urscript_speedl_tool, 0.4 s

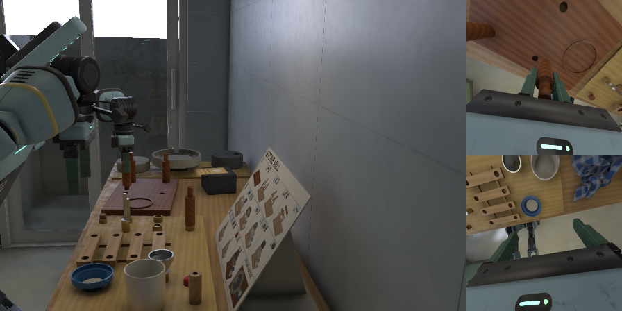R -299 280 883, -1 100 -1, 13 -1 -99, 110. L -359 438 1529, 0 100 1, 34 1 -94, 29. Base. Camera 1358, 1 24 97, 100 -3 0

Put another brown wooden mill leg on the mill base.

speedl(in_tool([0.000, 0.000, 0.000, 0.00, 0.00, 0.00]), a=5) # right
rq_move(0) # right
speedl(in_tool([-0.010, -0.054, 0.031, -0.02, 0.00, -0.03]), a=5) # left
rq_move(253) # left
set_base([0.000, 0.000, 0.000])
